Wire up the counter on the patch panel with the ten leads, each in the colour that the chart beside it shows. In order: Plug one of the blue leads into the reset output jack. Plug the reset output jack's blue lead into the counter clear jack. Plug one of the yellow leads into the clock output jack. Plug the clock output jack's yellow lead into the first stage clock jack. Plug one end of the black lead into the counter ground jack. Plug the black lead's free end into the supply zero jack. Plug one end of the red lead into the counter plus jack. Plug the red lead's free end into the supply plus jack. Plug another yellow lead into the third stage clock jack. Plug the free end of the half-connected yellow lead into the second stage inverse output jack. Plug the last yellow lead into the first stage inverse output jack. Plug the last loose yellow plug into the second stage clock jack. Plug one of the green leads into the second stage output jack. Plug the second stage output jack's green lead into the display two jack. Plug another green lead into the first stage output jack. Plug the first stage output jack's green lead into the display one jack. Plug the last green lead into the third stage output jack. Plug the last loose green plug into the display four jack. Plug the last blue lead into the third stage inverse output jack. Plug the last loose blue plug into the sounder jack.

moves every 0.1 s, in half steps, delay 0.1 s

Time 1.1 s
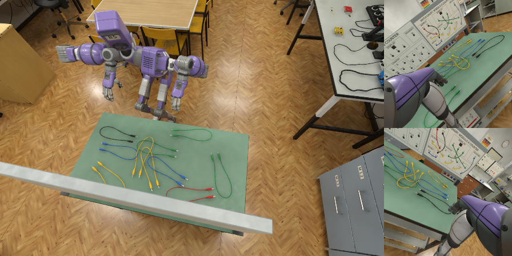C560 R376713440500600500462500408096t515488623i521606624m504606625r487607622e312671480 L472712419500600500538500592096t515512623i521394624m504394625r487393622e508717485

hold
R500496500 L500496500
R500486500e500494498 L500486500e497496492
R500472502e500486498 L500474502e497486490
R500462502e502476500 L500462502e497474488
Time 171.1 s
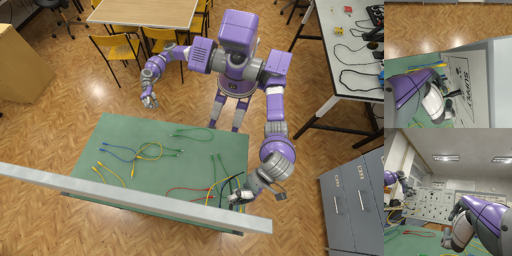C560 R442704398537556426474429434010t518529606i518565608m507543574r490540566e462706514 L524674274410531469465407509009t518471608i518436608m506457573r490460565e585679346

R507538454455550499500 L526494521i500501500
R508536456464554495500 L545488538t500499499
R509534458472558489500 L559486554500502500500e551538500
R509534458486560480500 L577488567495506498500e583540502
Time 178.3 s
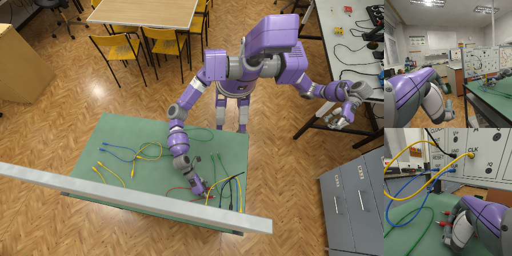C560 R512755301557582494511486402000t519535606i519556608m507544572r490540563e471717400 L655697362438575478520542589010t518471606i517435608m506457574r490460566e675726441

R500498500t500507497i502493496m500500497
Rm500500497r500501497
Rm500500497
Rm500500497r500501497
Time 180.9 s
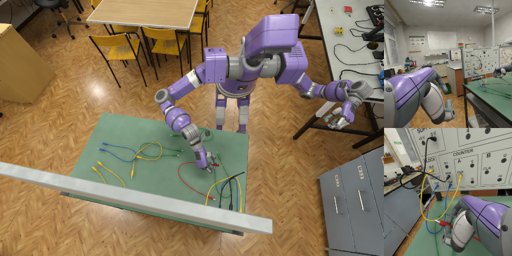C560 R522723324570570490474512404000t518535606i519556609m507545563r490543556e454704416 L655697363438575478520542589010t518471606i517435608m506457574r490460566e675726441

R506450470534550470500t503524484i505478482
R503458460534550472500
R501462452534550472500
R499468446532550472500
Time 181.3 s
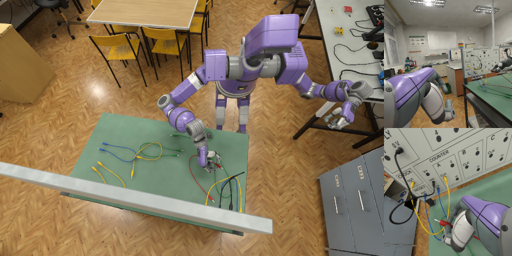C560 R523712319578558478447542426000t518535607i519556609m507545563r490543556e460705405 L655697362438576478520542589010t518471606i517435608m506457574r490460566e675726441

R499472440532550472500
R499476436534550470500
R501480430534552470500
R503484428532550472500
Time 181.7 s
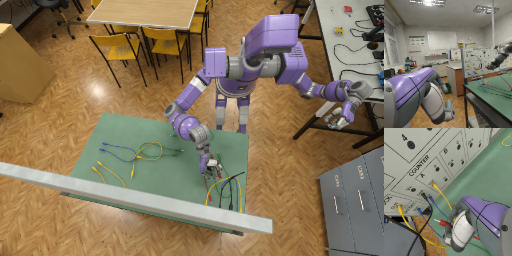C560 R523705306579549462439569462000t518536607i519556609m507545563r490543556e470705390 L655697362438576478520542589010t518471606i517435608m506457574r490460566e675726441

R505486428530548476500
R505490432526542478500
R505494438520532482500
R499498444512520490500
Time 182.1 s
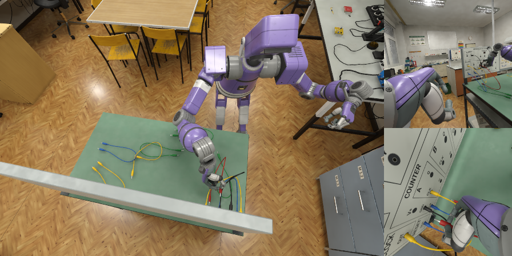C560 R524702290572545446447585500000t518536607i519556609m507545563r490543556e484699376 L655697362438576478520542589010t518471606i517435608m506457574r490460566e675726441

R493500452
R492500468
R494500480
R496500488t503522485i505479484m500501499
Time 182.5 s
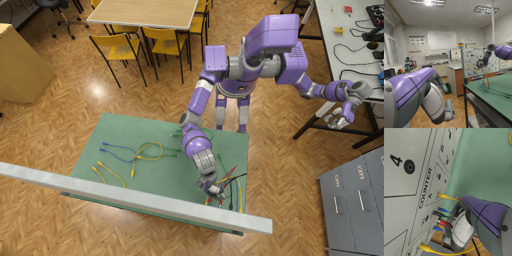C560 R523702280569545443451587509000t518536607i519556609m507545563r490543556e491693370 L655697362438576478520542589010t518471606i517435608m506457574r490460566e675726441

R498500494t502518489i504482488m500501498r500500499
Rt502514492i503486491r500501498
Rt501511494i502488493r500501499
hold
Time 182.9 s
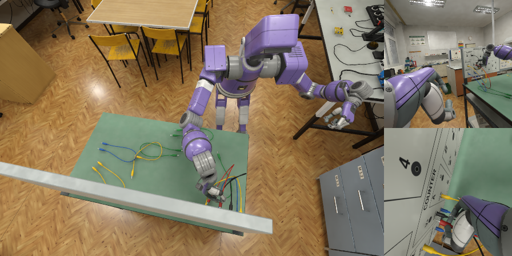C560 R523702278569545443451587509000t518535607i518556609m507546562r490543555e491692369 L655697362438576478520542589010t518471606i517435608m506457574r490460566e675726441

Ri502488492m500500501r500500501
hold
hold
hold
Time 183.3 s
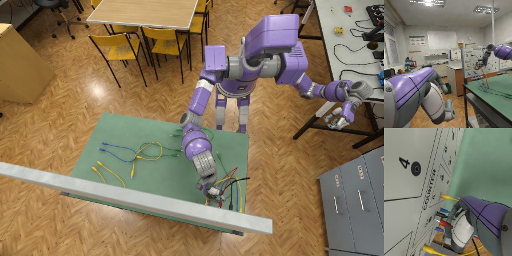C560 R523702278569545443451587509000t518535607i518555609m507546562r490544555e491692369 L655697362438575478520542589010t518471606i517435608m506457574r490460566e675726441

hold
hold
hold
hold
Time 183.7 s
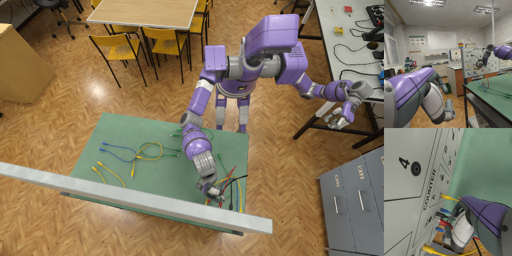C560 R523702278569545443451587509000t518535607i518555609m507546562r490544555e491692369 L655697362438575478520542589010t518471606i517435608m506457574r490460566e675726441

hold
hold
hold
hold
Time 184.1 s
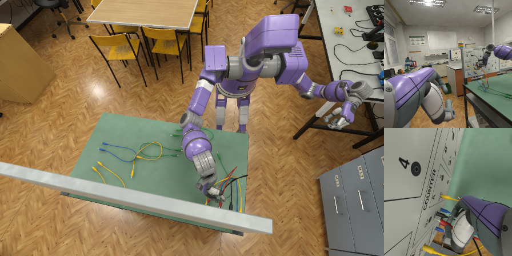C560 R523702278569545443451587509000t518535607i519555609m507546562r490544555e491692369 L655697362438575478520542589010t518471606i517435608m506457574r490460566e675726441

hold
R502500496500496500500
R506502494498494500500
R508502494498492500500
R506502494498494500500
R502500492498496500500
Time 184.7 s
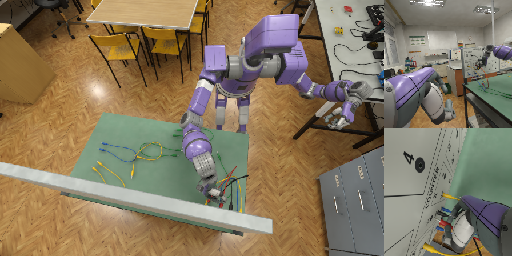C560 R524702277571544445450587506000t518535607i519555609m507546562r490544555e492692369 L655697362438576478520542589010t518471606i517435608m506457574r490460566e675726441

R498500492
R498498492
R498500492
R496500494500502500500
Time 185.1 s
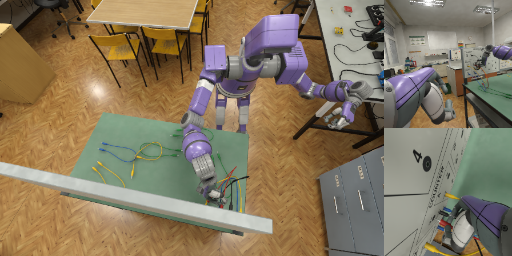C560 R524702276572544446450587504000t518535607i519555609m507546562r490544555e493690368 L655697362438576478520542589010t518471606i517435608m506457574r490460566e675726441

R494498494498502500500
R496498496498502500500
hold
Rt503513492
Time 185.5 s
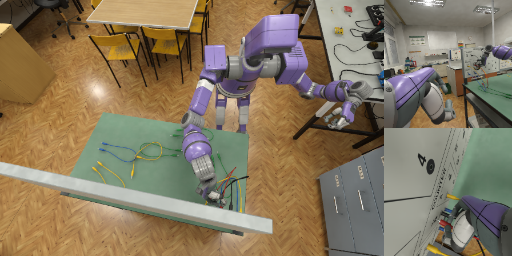C560 R523702274571543445451587504000t518535607i519555609m507546562r490544555e493690368 L655697362438575478520542589010t518471606i517435608m506457574r490460566e675726441

Rt503516491i503486490
Rt503518489i504483488
hold
hold
